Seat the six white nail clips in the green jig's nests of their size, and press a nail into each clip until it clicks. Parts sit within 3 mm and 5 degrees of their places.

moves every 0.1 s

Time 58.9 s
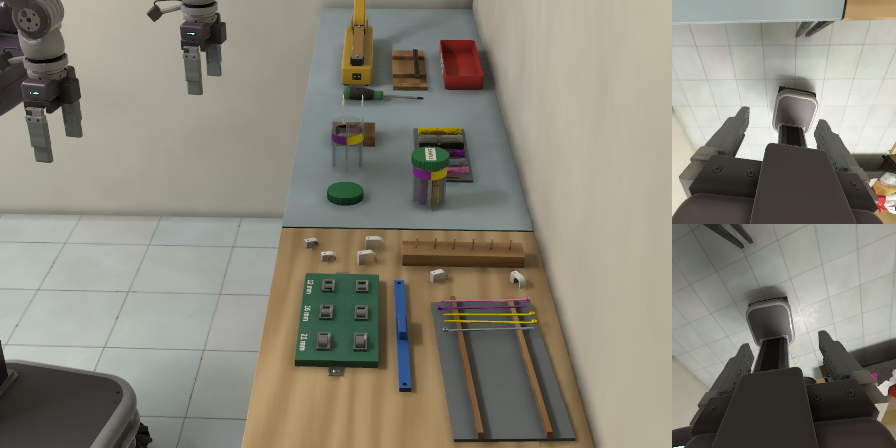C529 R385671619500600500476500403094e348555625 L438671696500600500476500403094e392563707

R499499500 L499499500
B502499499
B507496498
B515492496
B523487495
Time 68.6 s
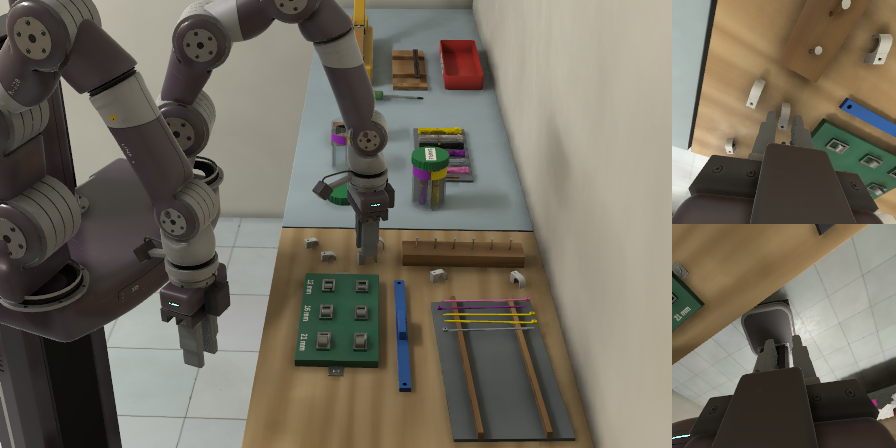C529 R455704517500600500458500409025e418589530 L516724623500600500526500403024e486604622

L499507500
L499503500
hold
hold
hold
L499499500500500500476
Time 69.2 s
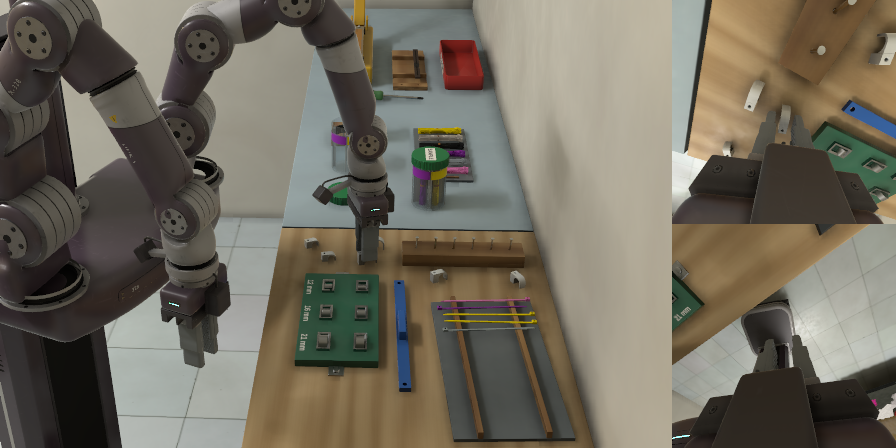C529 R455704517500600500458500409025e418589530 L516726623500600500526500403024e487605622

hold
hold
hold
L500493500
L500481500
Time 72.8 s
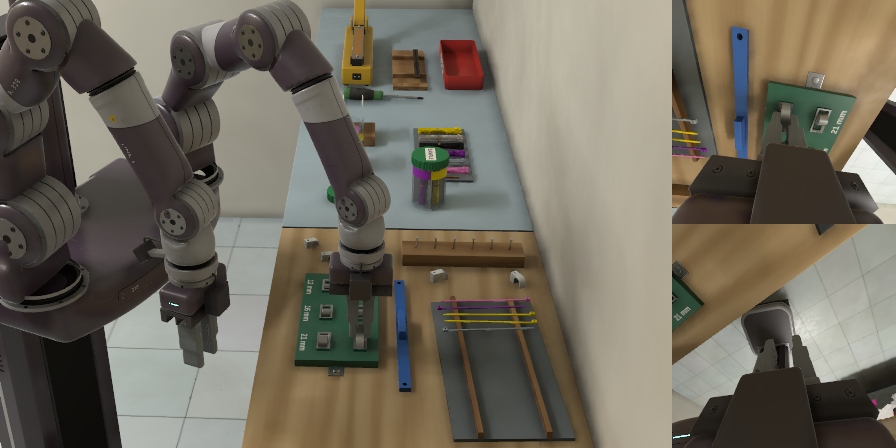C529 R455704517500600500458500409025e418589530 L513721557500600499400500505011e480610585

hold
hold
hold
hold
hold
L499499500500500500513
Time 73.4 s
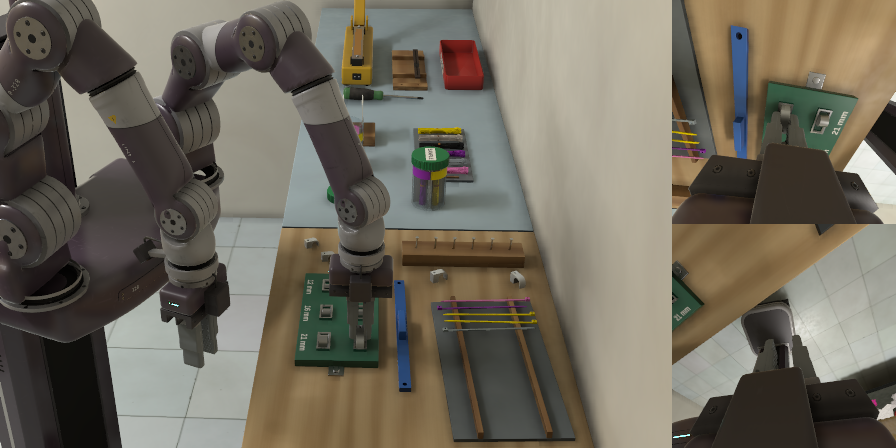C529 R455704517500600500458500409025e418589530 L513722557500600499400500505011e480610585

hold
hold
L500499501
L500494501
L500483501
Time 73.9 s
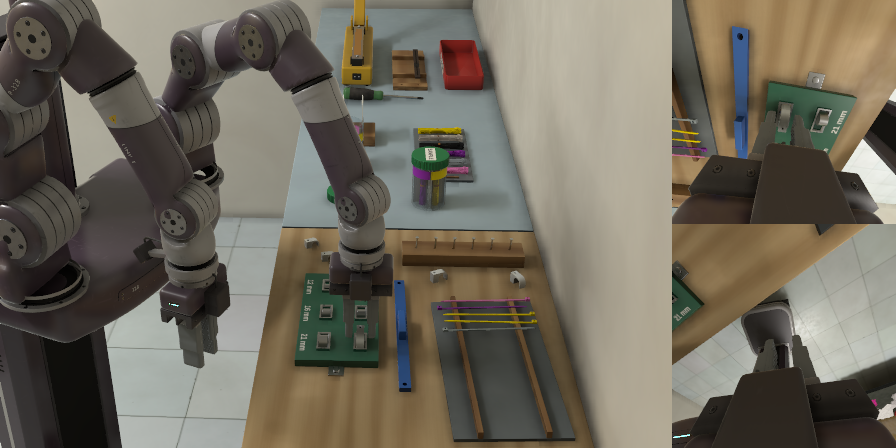C529 R455704517500600500458500409025e418589530 L513720557500600499400500505024e480610585

L498481506500496500500
L496489516500488500500
L494496530500478500500
L492499543500468500500
L490499553500461500500
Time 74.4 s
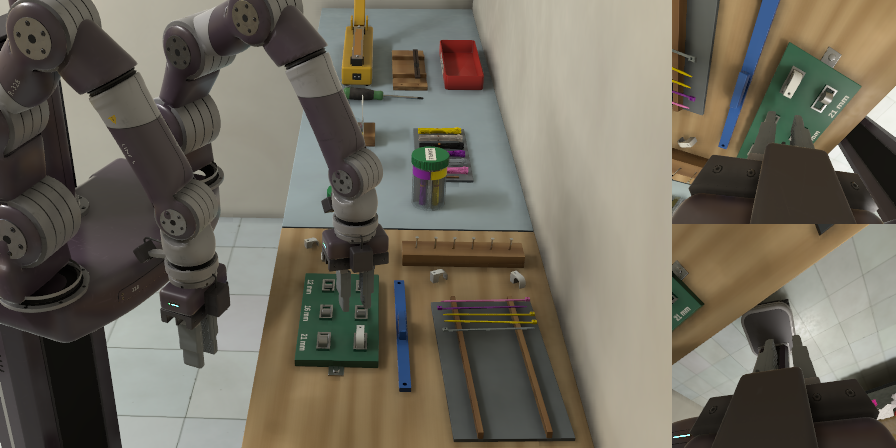C529 R455704517500600501458501409025e418589530 L510716571500600499405500468024e477603593

L489499558500457500500
L488499560501455501500
L488500562501454501500
L488501562501453500500
L487503561501454500500
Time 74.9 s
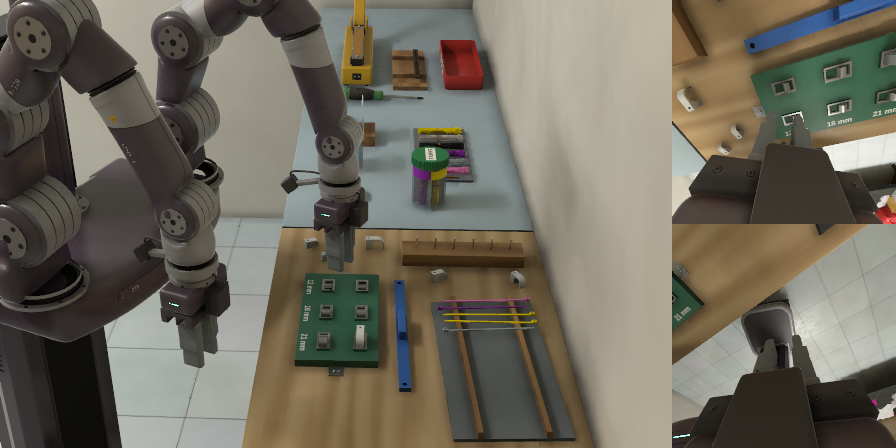C529 R455704517500600501458501409025e418589530 L504717603501600498460499408024e474597610

L488506558502457501500
L489510552502462501500
L492513541501470500500
L494514529501478500500
L496511517501487500500
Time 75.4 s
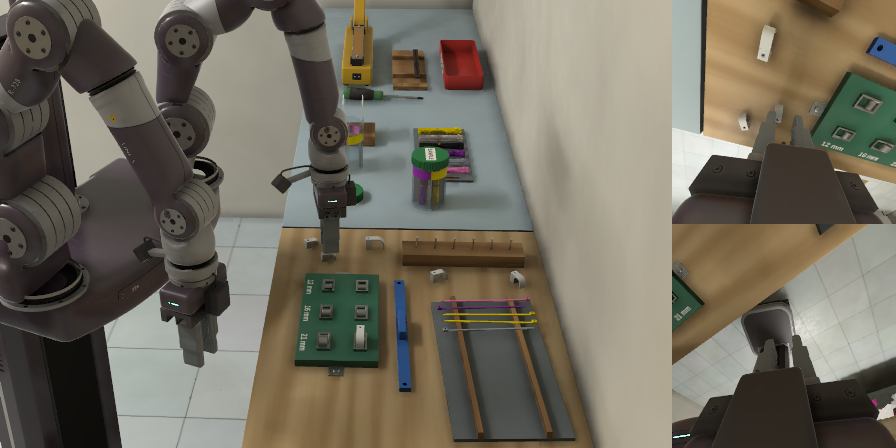C529 R455704517500600500458500409025e418589530 L499723624500600499515499401024e477599623

L498505507
L499501502501499500500
hold
hold
hold
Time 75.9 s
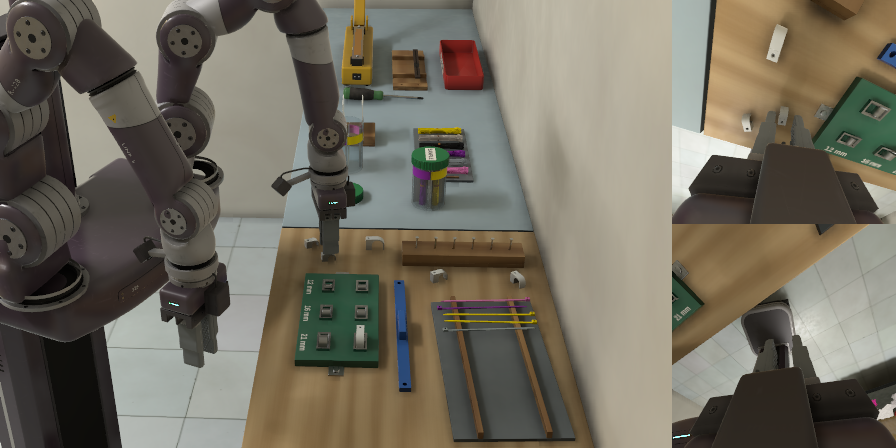C529 R455704517500600500458500409025e418589530 L499724625500600500517500401024e478600624

L498504500
L497509500
L498509500
L499506500
L500503500
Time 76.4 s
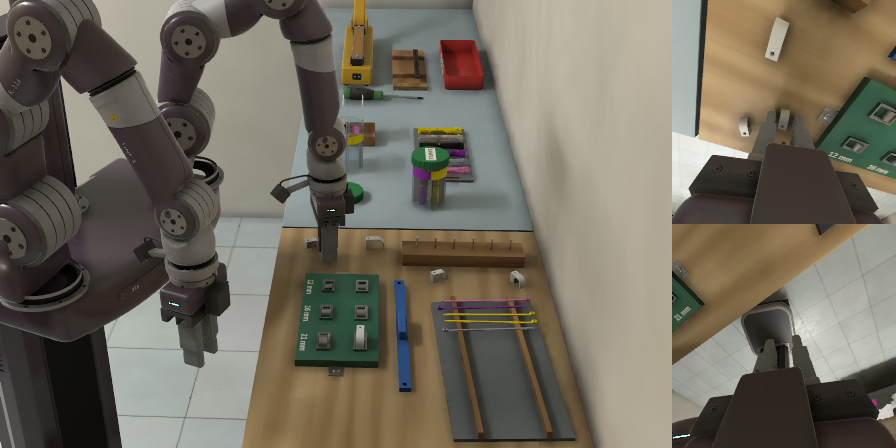C529 R455704517500600500458500409025e418589530 L499727625500600500517500401024e481603624

hold
hold
hold
L499499500500500500476
hold
hold
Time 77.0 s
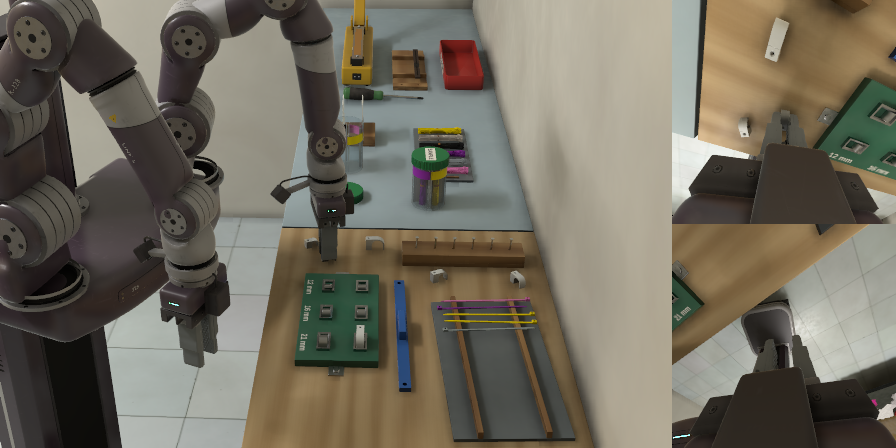C529 R455704517500600500458500409025e418589530 L499727625500600500517500401011e481603624

hold
L500493500
L500481500
L500471498500505500500
L502469493500512500500
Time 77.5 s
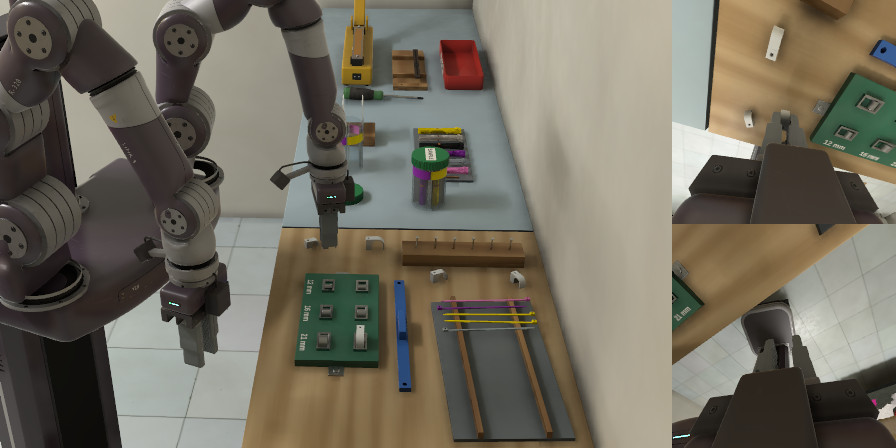C529 R455704517500600500458500409025e418589530 L499719624501600500512500401012e475598624

L506475487500522500500
L509487482500531501500
L512495478500539500500
L513499476500543500500
L512501475499545500500
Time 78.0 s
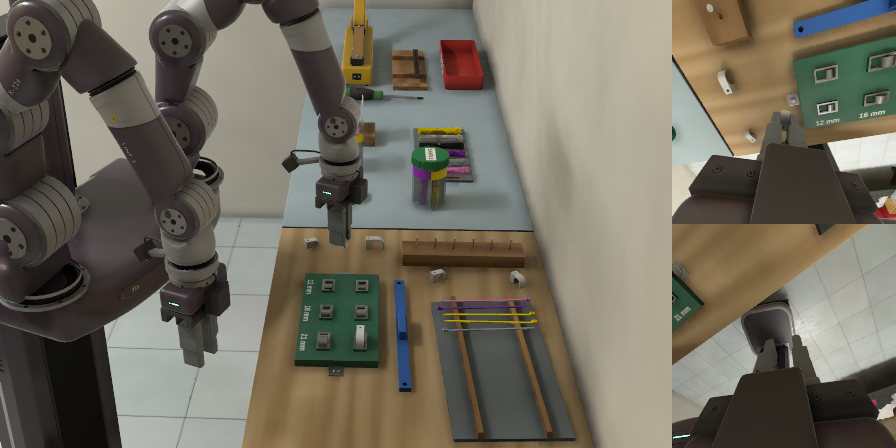C529 R455704517500600500458500409025e418589530 L505714614500600501450501414012e472595618

L513503475499545500500
L513506475499546500500
L513508475499545500500
L512509476499542499500
L510509479499537499500
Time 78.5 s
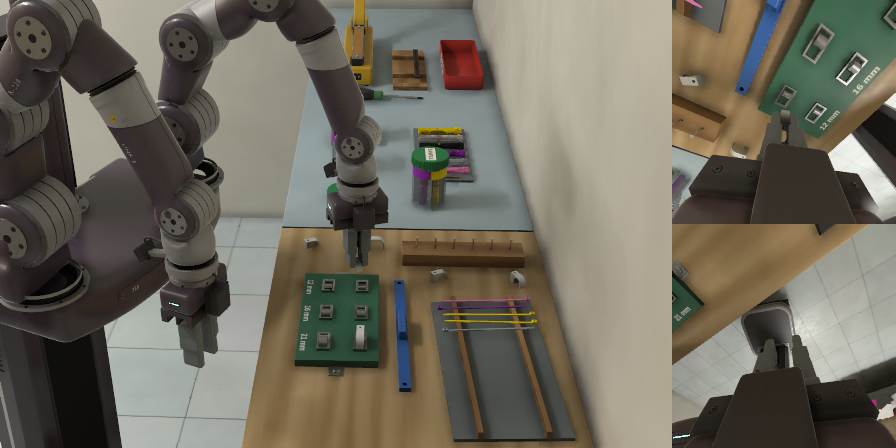C529 R455704517500600500458500409025e418589530 L512718601500600500403500477012e479599611

L508509484500530499500
L506508489500521499500
L503506494499512500500
L500502498499505500500
hold
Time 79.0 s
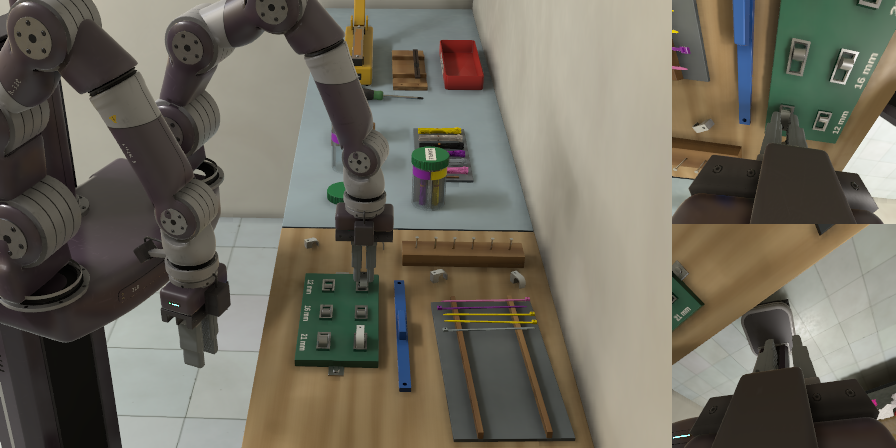C529 R455704517500600500458500409025e418589530 L515721597500600499400500505012e483603607

hold
hold
L498502500
L498504500
L498505500
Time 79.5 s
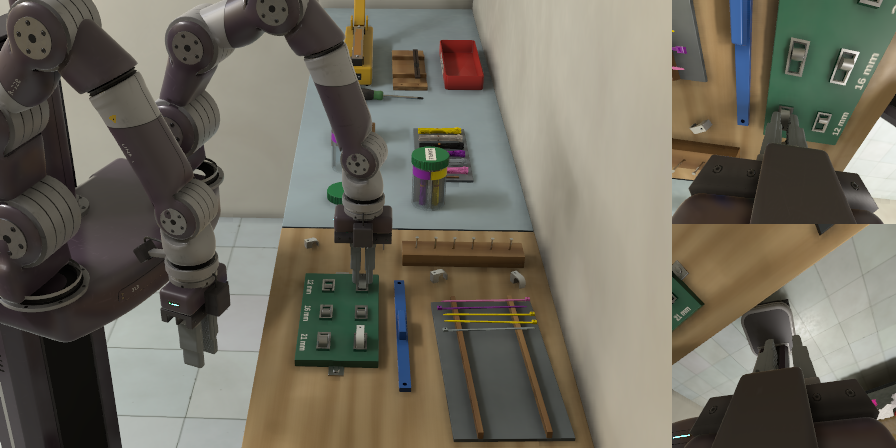C529 R455704517500600500458500409025e418589530 L514722597500600500400500504012e483604607

L498504500
L499503500
L499502500
hold
L499500501
hold
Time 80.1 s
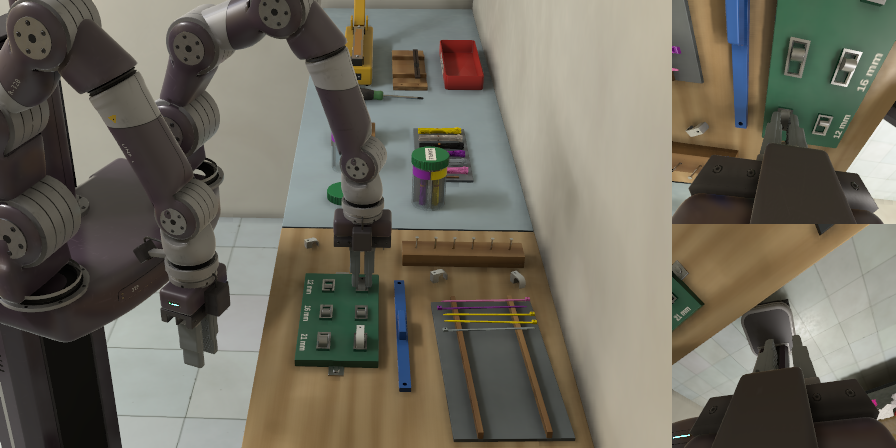C529 R455704517500600500458500409025e418589530 L514724597500600499400500504012e484605607

hold
L499500500500500500512
hold
hold
hold
L500497501
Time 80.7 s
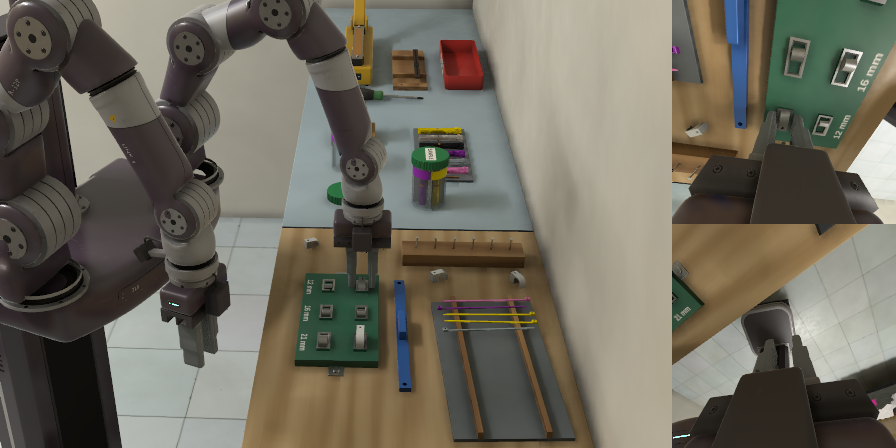C529 R455704517500600500458500409025e418589530 L514724597500600500400500504024e484605607

L500488501
L499480501500498500500
L495480506501491500500
L492485514501482500500
L488491523502470500500
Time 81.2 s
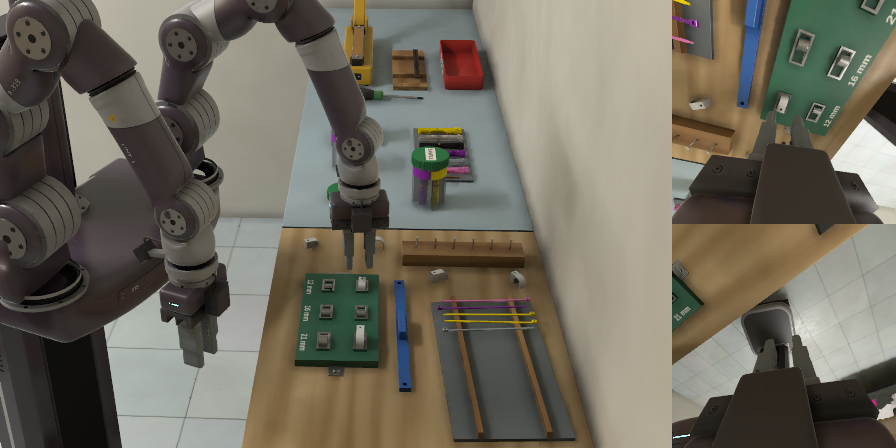C529 R455704517500600500458500409025e418589530 L512716601500600500401500485024e479600610

L484497529503460501500
L481499534503453502500
L480500536503450502500
L479500537503449502500
L479500536502449503500
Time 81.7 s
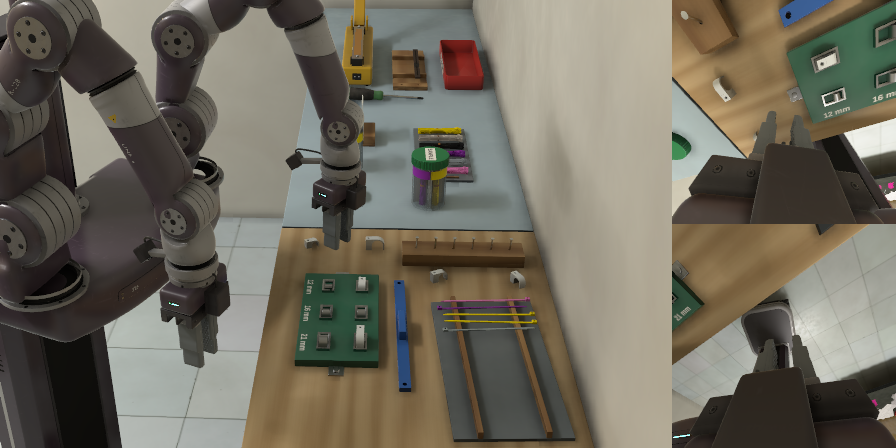C529 R455704517500600500458500409025e418589530 L502716619495600503448500414024e475596618

L479504536502449503500
L479508536502449503500
L481511532501454503500
L484511526500462503500
L488511520500472502500
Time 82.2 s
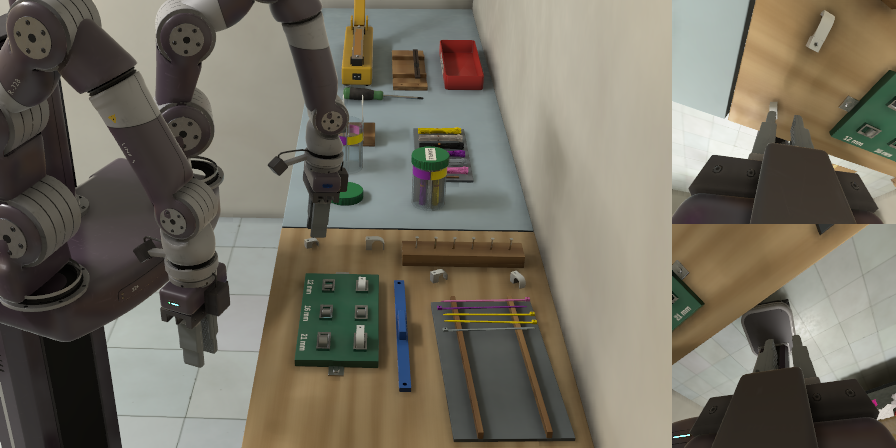C529 R455704517500600500458500409025e418589530 L492721635490599496527499404024e475598630

L492510513501481502500
L496506506501490501500
hold
L499500500
hold
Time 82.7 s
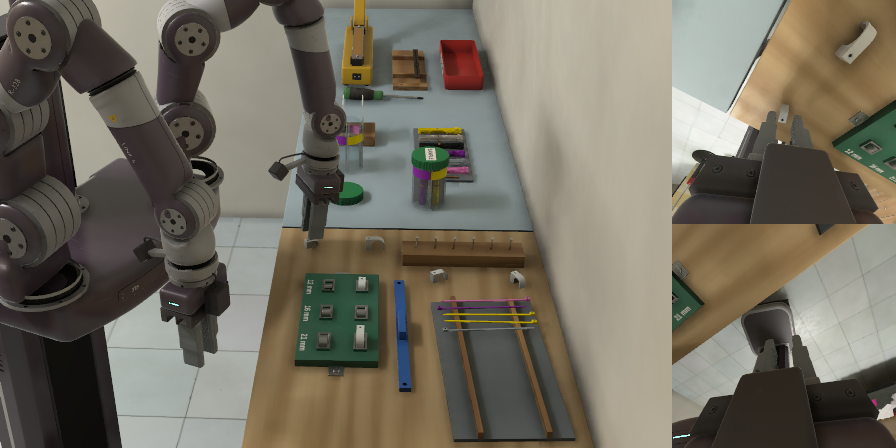C529 R455704517500600500458500409025e418589530 L491723637489599496539500408024e477600634

L499500500
L499505500
L498510500
L499510500
L499507500
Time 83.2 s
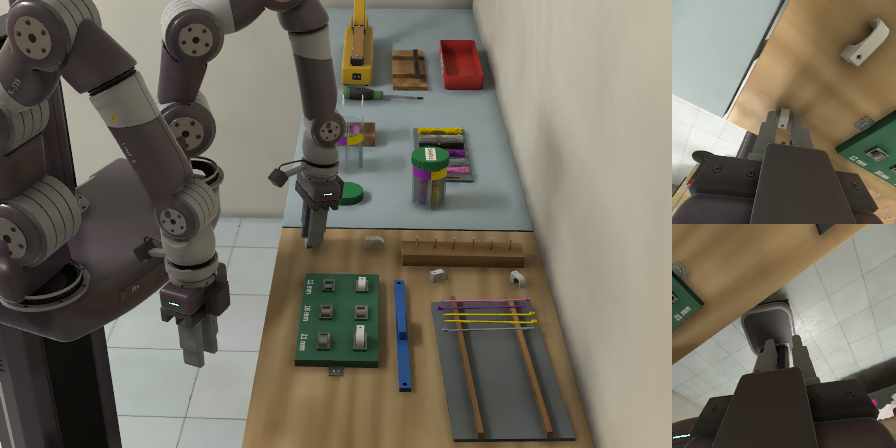C529 R455704517500600500458500409025e418589530 L491727637489599496539500408024e479603634

hold
hold
hold
L499500500500500500477
hold
hold
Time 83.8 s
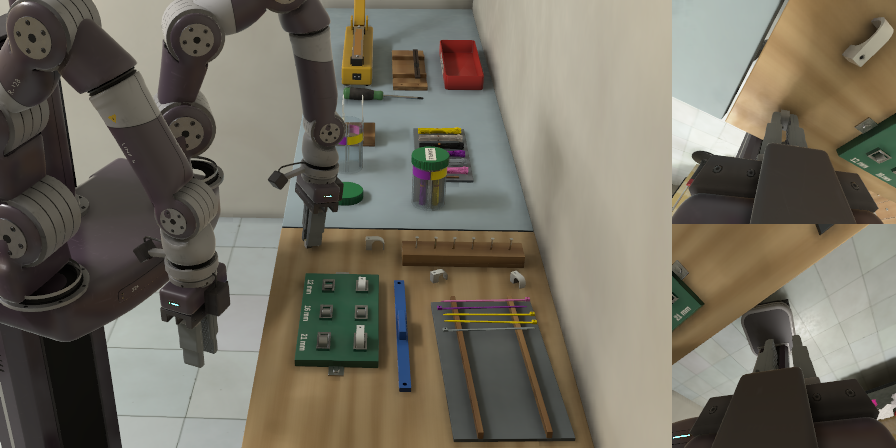C529 R455704517500600500458500409025e418589530 L491728637489599496539500408011e480603635

hold
L500492500
L502480500
L503472497500505500500
L502469491500513500500
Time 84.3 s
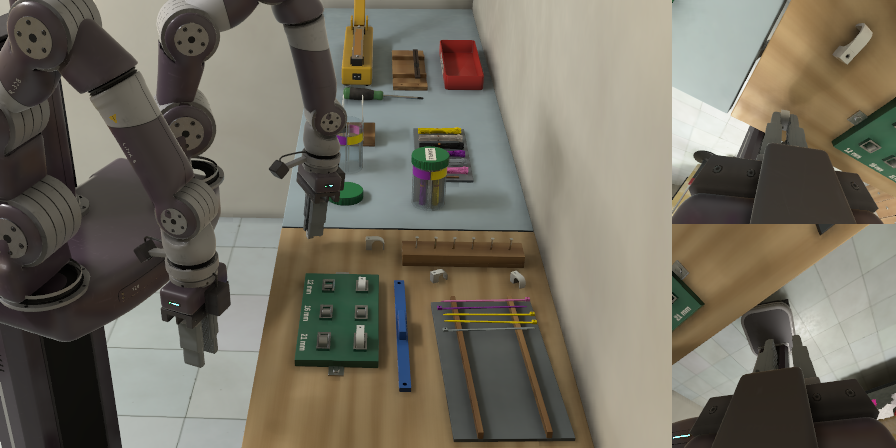C529 R455704517500600500458500409025e418589530 L492721637489599496536501407012e475598633

L502474483500524500500
L503484475500536500500
L505494469499544501500
L506498466499548501500
L506500464499550500500
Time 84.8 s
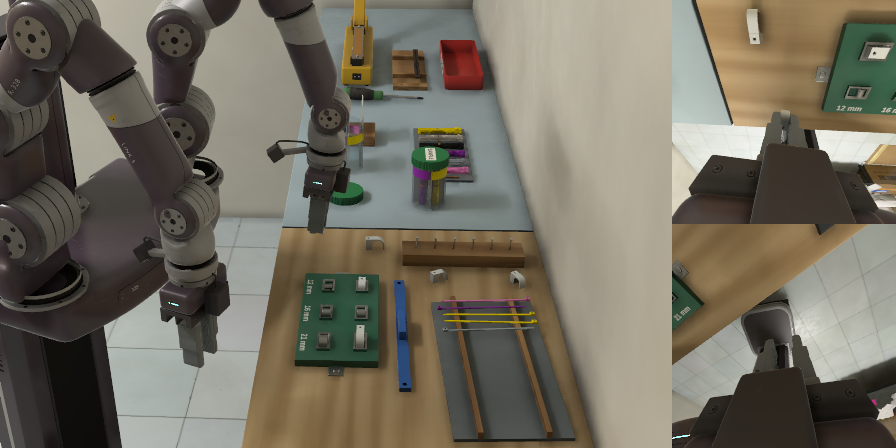C529 R455704517500600500458500409025e418589530 L494713624488599504472501404012e470594622

L506501464499552500500
L506503464499552500500
L506507464499552500500
L506510465499549500500
L505511469499543500500
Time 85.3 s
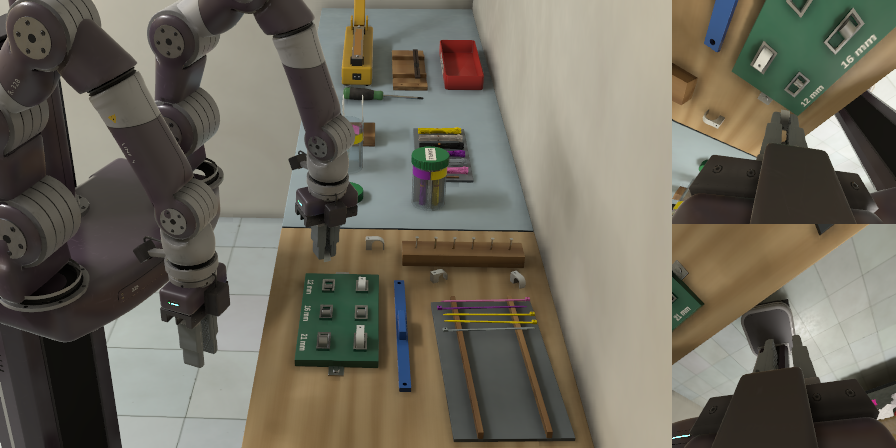C529 R455704517500600500458500409025e418589530 L498716605496599512406500465012e472597609

L504511475499534500500
L502511483499525500500
L501508490499515500500
L500503496
hold
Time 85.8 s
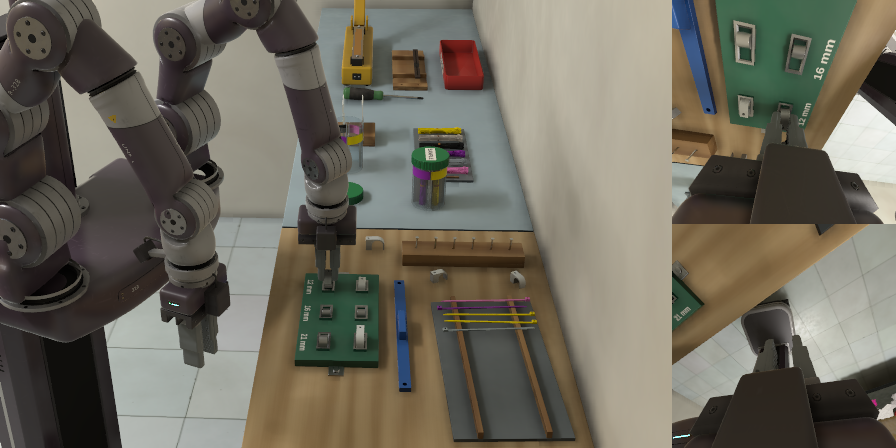C529 R455704517500600500458500409025e418589530 L500721597500599512400500504012e475600603

L499500500500500500500
hold
L500501500
L500503501499500500500
L500505501
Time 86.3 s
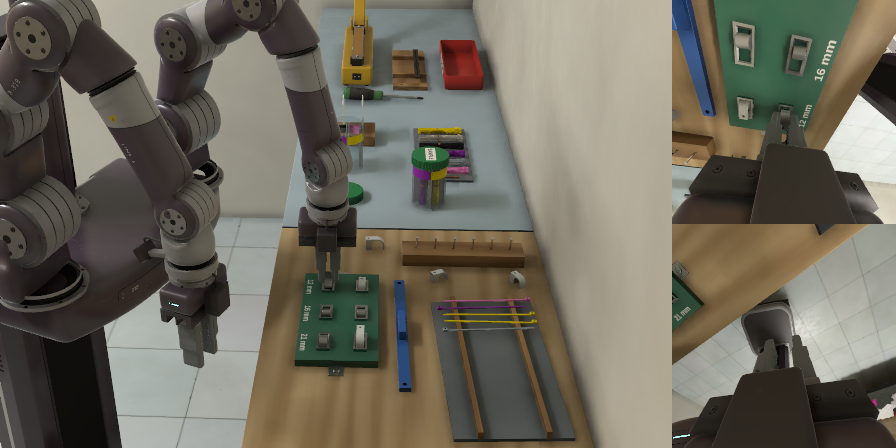C529 R455704517500600500458500409025e418589530 L500722597500599511400500504012e475601603

L499505500
L499504500
L499503500
L499502500
hold
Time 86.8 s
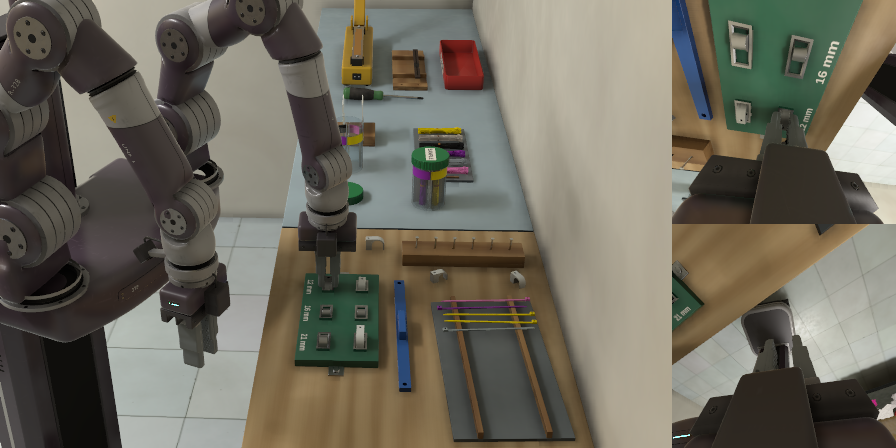C529 R455704517500600500458500409025e418589530 L500724597500599511400500504012e477602602

hold
hold
hold
L500500501500501500512
hold
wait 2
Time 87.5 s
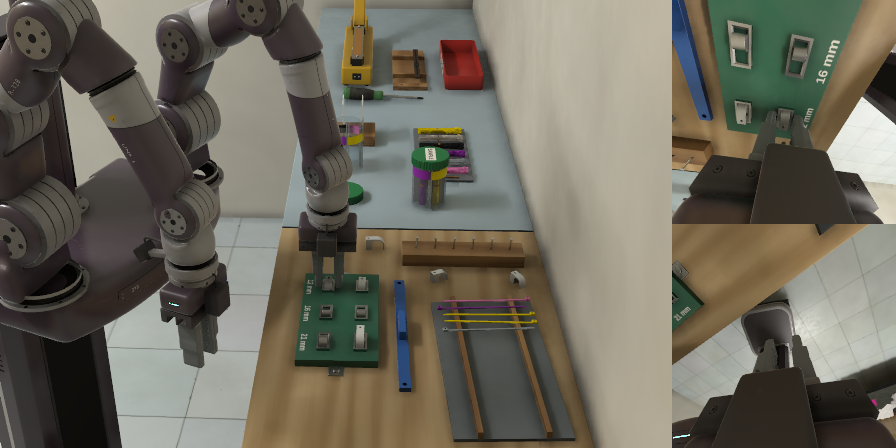C529 R455704517500600500458500409025e418589530 L500724597500599511400500505024e477602602

L499493500
L499483500
L501479504499495500500
L505482511499486500500
L510488520498475500500
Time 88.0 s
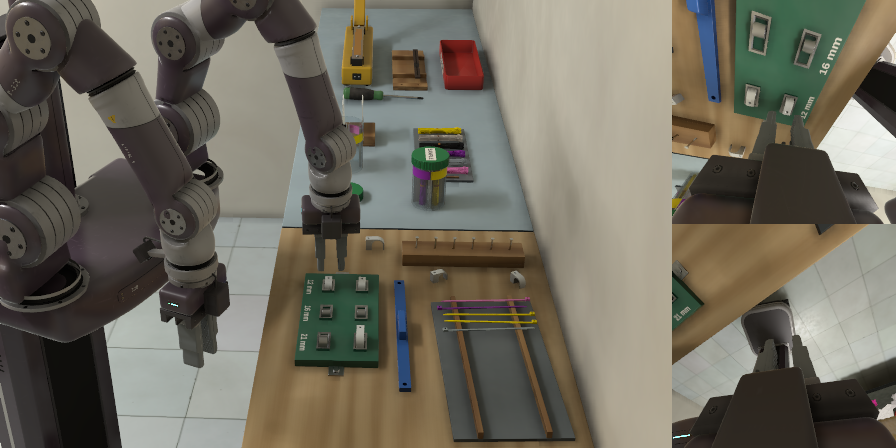C529 R455704517500600500458500409025e418589530 L501716600499600510400500491024e473598606

L515495528498465499500
L519499535498457499500
L521500539498452498500
L523501540498450497500
L523503541498449497500
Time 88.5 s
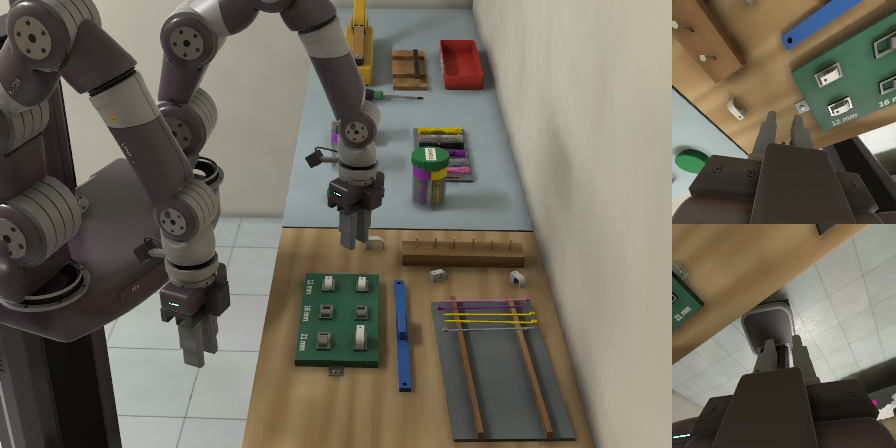C529 R455704517500600500458501409025e418589530 L512716619497600502439500421024e479598618

L522506539499452497500
L520508535500458497500
L516508528500466497500
L510508520501476498500
L505506511501486499500
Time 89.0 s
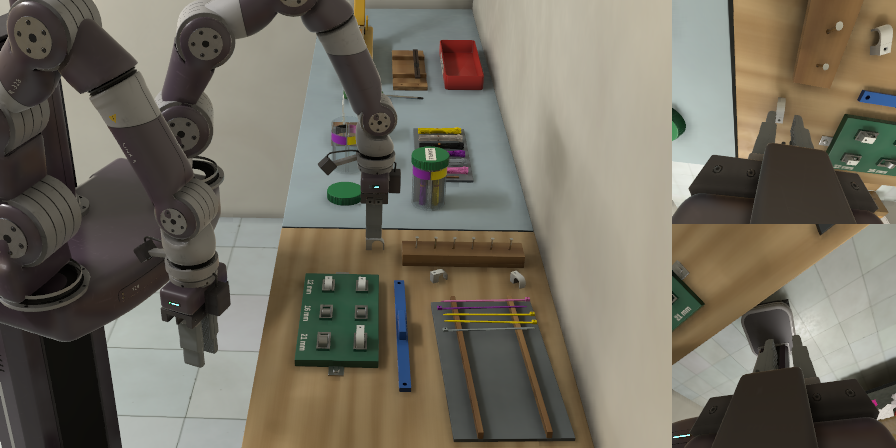C529 R455704517500600500458500409025e418589530 L520721634499600500497500400024e485603629

L502503504
L500500501
hold
hold
L499505500
L499511501
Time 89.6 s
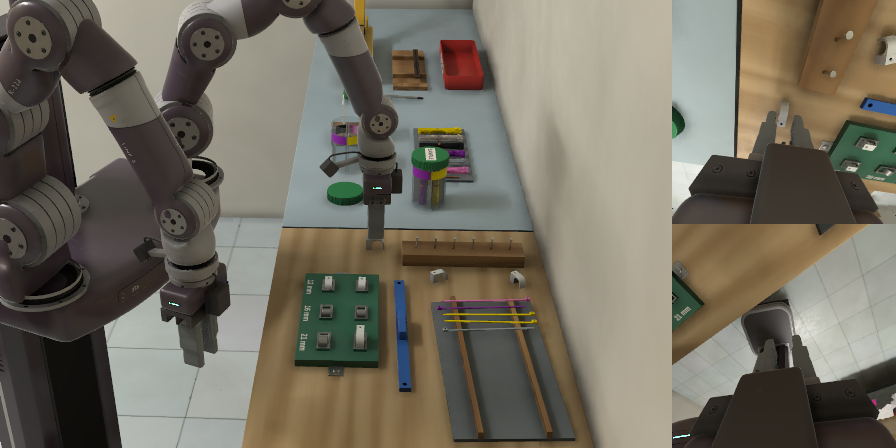C529 R455704517500600500458500409025e418589530 L521722635500600500500500400024e486604629

L499512501
L499508501
hold
L499500500
hold
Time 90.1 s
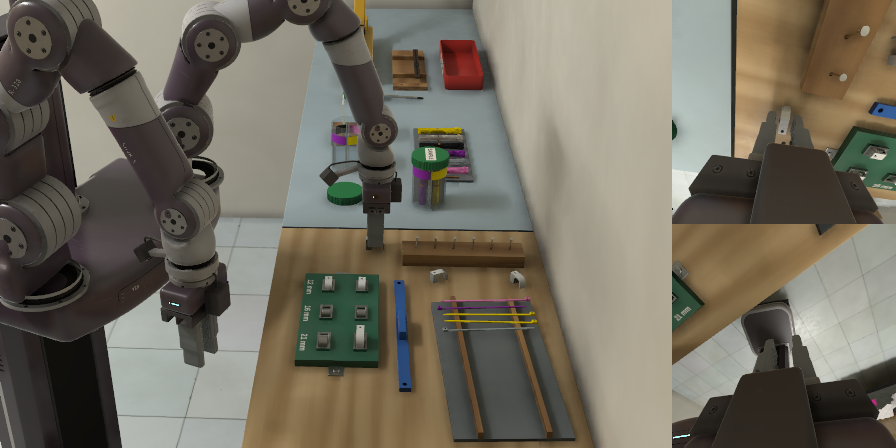C529 R455704517500600500458500409025e418589530 L520726635500600500500500400024e489607630

hold
L499499500500501500476
hold
hold
hold
L499492500
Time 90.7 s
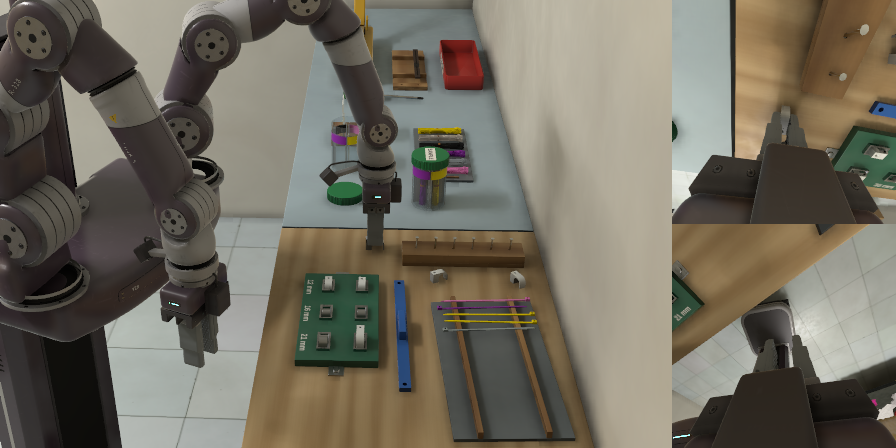C529 R455704517500600500458500409025e418589530 L520726635500600500499500400012e489607630

L499480499
L498471494500503500500
L494469485500508500500
L491474472500516500500
L487485459500524500500
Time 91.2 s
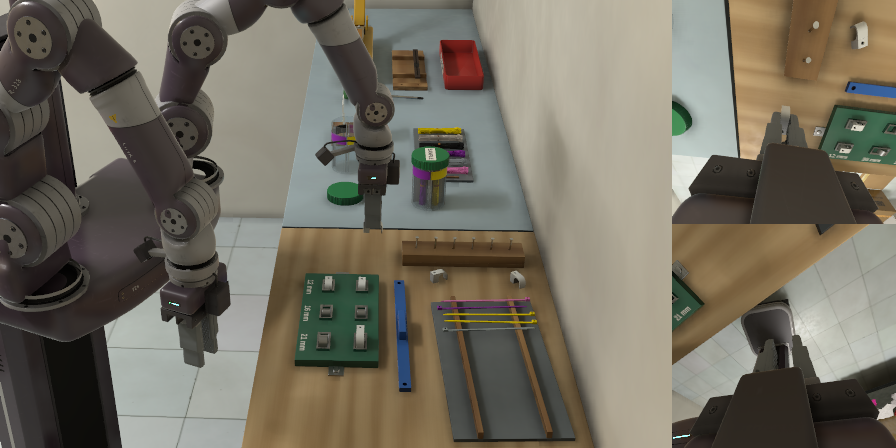C529 R455704517500600500458500409025e418589530 L519713629501600501487501401012e480598625

L484494450499530501500
L482498444499533501500
L481499442499534501500
L481499442499535500500
L481500442499535501500
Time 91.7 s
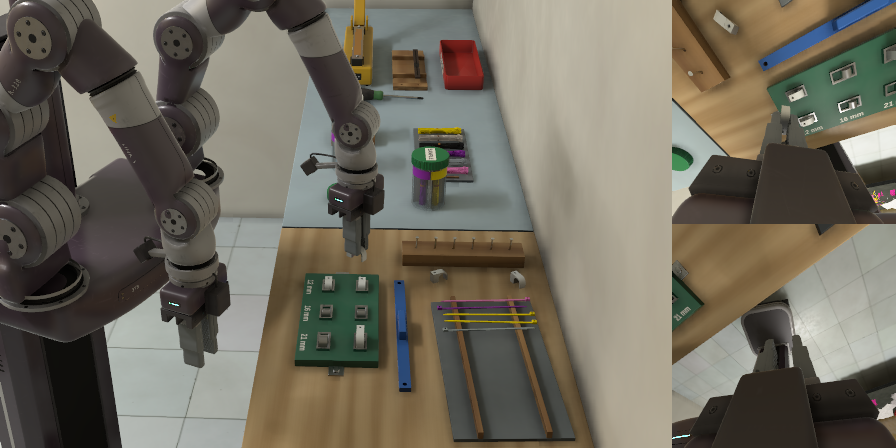C529 R455704517500600500458500409025e418589530 L511711600501600502434502425012e474596611

L481500441499535501500
L481501441498535501500
L481503441498535501500
L482506445499532501500
L484508451499529500500
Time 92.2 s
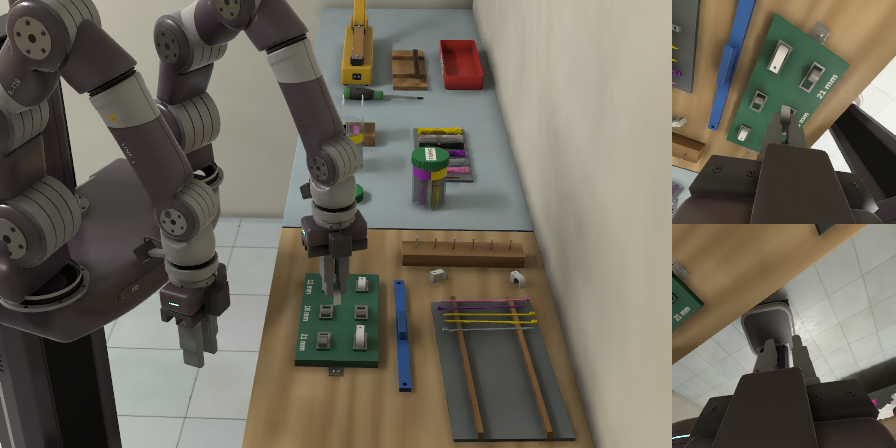C529 R455704517500600500458500409025e418589530 L502713570500600502403501478012e471599595

L487510461499523500500
L490511473499516500500
L494509484499510501500
L497504494
L499501499499501500500
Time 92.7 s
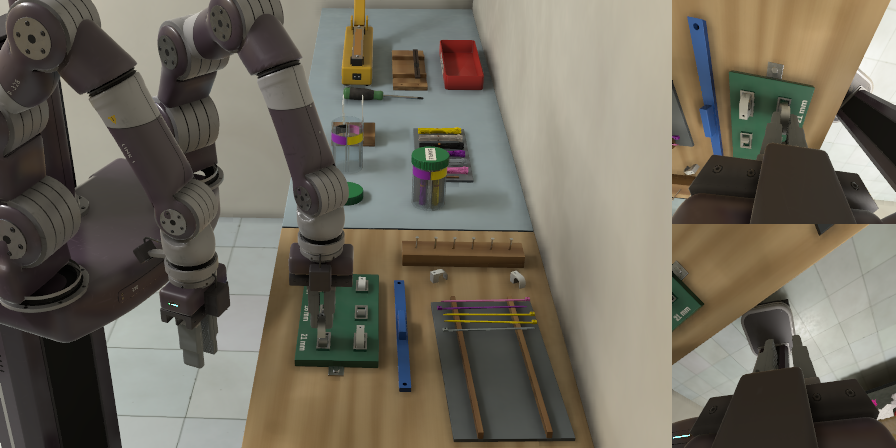C529 R455704517500600500458500409025e418589530 L498717557500600501400500504012e470603586

hold
L499499501
L500501501
L501505501500500499500
L501508501500500498500
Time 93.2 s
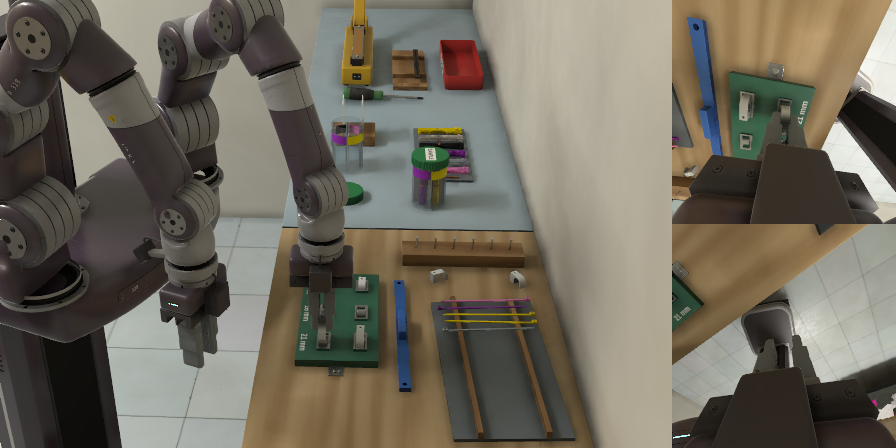C529 R455704517500600500458500409025e418589530 L498718557500600500400500504012e471604586

L500509500
L500508500
L500505501
L499503501
hold
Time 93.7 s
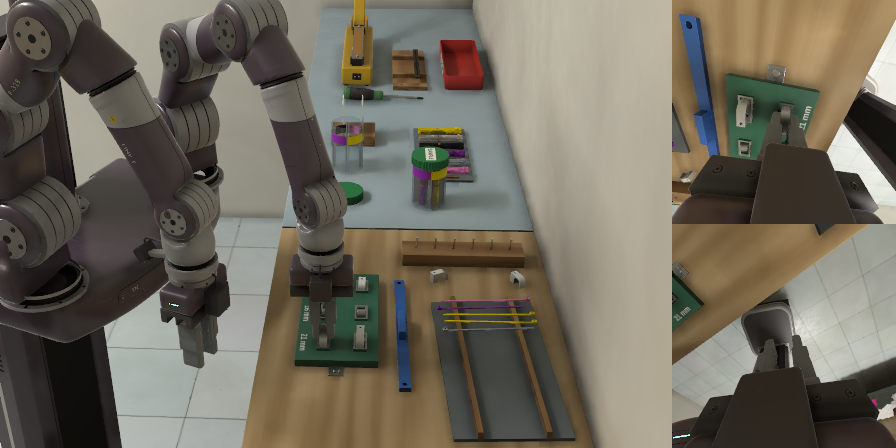C529 R455704517500600500458500409025e418589530 L499722557502600500400502504012e472606584

hold
hold
hold
L499500501500500500512
hold
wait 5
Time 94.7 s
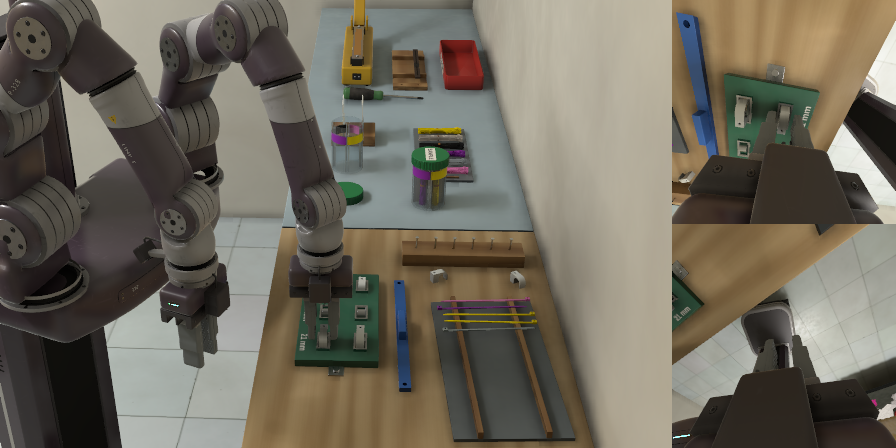C529 R455704517500600500458500409025e418589530 L498722557502600500400502504024e472607584

hold
L500497500
L500488500
L500478502500499500500
L502472507500492500500
